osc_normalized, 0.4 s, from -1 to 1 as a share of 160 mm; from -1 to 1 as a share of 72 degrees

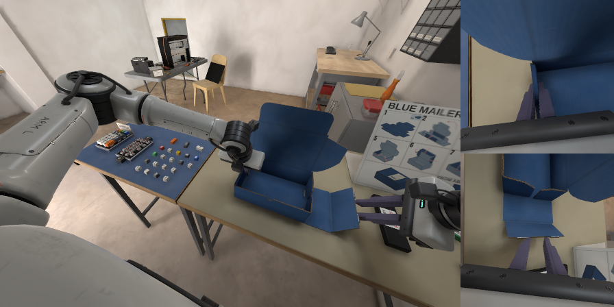R 492 -222 62, 38 32 -87, 92 -16 35, 30. L 527 135 30, 43 0 -90, 0 -100 0, 9. Base. Camera 146 33 472, 68 29 -67, 40 -92 0

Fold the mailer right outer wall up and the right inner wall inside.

[-0.020, 0.056, -0.093, -0.016, -0.008, -0.023, 0.22, 0.000, 0.000, 0.000, 0.000, 0.000, 0.000, 0.94, 0.000, 0.000, 0.000]
